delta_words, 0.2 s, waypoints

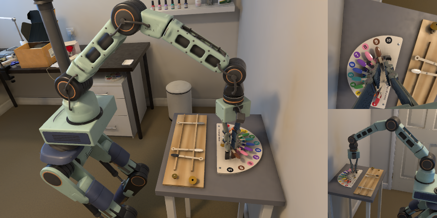R 184 591 655, 1 100 -2, -96 0 -29, 14. Base. Camera 648, -5 54 84, 100 10 0

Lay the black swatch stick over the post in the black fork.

R up 3 open 8 B500500500
